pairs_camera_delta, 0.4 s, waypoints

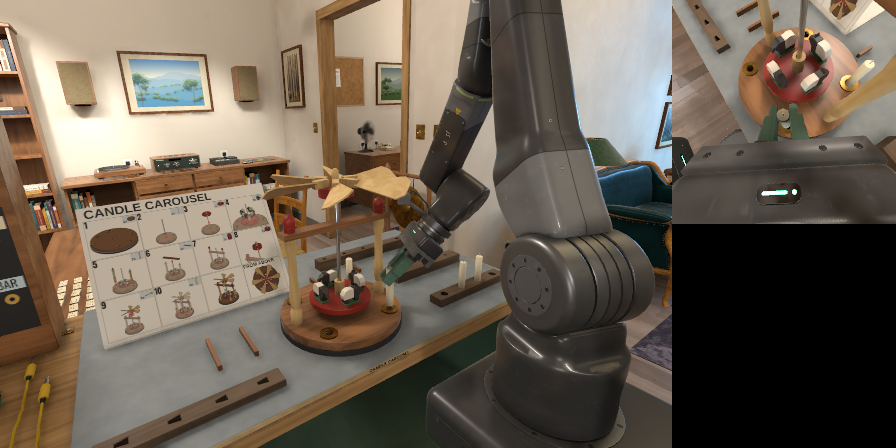R 109 110 745, -64 74 21, -4 -30 95, 15. Base. Camera 1319, -4 -95 -31

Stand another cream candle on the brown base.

position x=+0 y=+3 z=+3 rotation rx=+0.4 ry=-0.2 rz=+0.2 grip=-15 | base forward=+0 left=+0 turn_left=+0.0
